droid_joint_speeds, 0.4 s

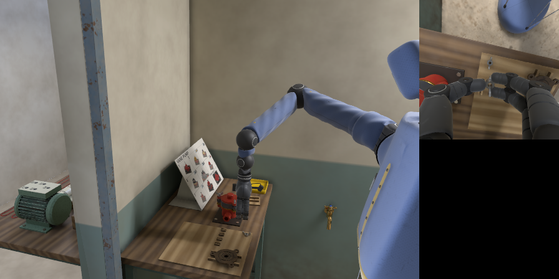R joints 104 47 -117 121 -69 1 58, 633 -236 105, -1 5 -100, -24 97 4, 7, tips 0 -17 158, 15 12 160, -15 13 160. Torso joints 734. Base. Camera 295 1045 882, 35 -89 -30, -93 -37 1

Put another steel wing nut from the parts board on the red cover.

[0.22, 0.28, -0.09, -0.27, -0.14, 0.24, -1.16, 1.00, 0.000, 0.000, 0.000, 0.000, 0.000, 0.000, 0.000, 0.000, 0.000, 0.001, 0.000, 0.000, 0.000]
